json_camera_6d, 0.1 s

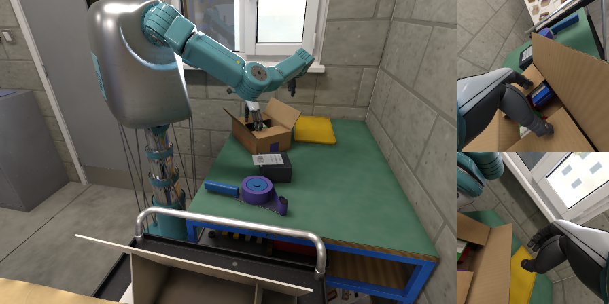R 291 -280 1149, 14 70 70, 3 -71 70, 31, tips 15 24 124, 21 69 125, 4 69 125. L 114 -134 1202, 3 87 49, -40 -44 80, 96, tips 16 9 122, 21 -104 125, 4 -106 125. Base. Camera 1409, -3 -87 -49
{"right": {"position": [0.291, -0.280, 1.149], "rotation": [-0.990, 0.075, 0.116, 0.029, -0.710, 0.704], "gripper": 0.031, "thumb": [0.015, 0.024, 0.124], "index": [0.021, 0.069, 0.125], "middle": [0.004, 0.069, 0.125]}, "left": {"position": [0.114, -0.134, 1.202], "rotation": [-0.918, 0.220, -0.330, -0.396, -0.444, 0.804], "gripper": 0.096, "thumb": [0.016, 0.009, 0.122], "index": [0.021, -0.104, 0.125], "middle": [0.004, -0.106, 0.125]}, "base": [0.000, 0.000, 0.000]}

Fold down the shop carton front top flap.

{"right": {"position": [0.302, -0.267, 1.166], "rotation": [-0.973, 0.217, 0.084, -0.079, -0.649, 0.756], "gripper": 0.031, "thumb": [0.014, 0.024, 0.124], "index": [0.022, 0.069, 0.125], "middle": [0.004, 0.069, 0.126]}, "left": {"position": [0.114, -0.133, 1.203], "rotation": [-0.918, 0.220, -0.331, -0.396, -0.442, 0.805], "gripper": 0.096, "thumb": [0.015, 0.007, 0.123], "index": [0.021, -0.106, 0.124], "middle": [0.003, -0.106, 0.125]}, "base": [0.000, 0.000, 0.000]}
